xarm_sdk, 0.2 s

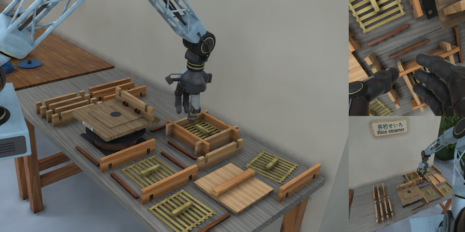R 742 2 190, 1 11 -99, 19 98 11, 26, tips 0 -26 176, 30 23 178, 0 23 178, -30 23 178. Base. Camera 79 -1117 847, 42 78 -46, 89 -44 6
arm.set_servo_cartesian([742.2, 2.2, 190.3, 173.9, -0.4, 169.0])
arm.set_gripper_position(144)
arm.move_thumb(0.0, -25.9, 175.6)
arm.move_index(30.3, 23.1, 178.4)
arm.move_middle(0.0, 23.1, 178.4)
arm.move_ring(-30.3, 23.2, 178.4)
base.move(0.0, 0.0, 0.0)

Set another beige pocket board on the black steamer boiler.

arm.set_servo_cartesian([772.8, -52.8, 142.1, 173.9, -0.5, 184.0])
arm.set_gripper_position(143)
arm.move_thumb(0.0, -25.7, 175.6)
arm.move_index(30.3, 23.2, 178.4)
arm.move_middle(0.0, 23.3, 178.4)
arm.move_ring(-30.3, 23.3, 178.4)
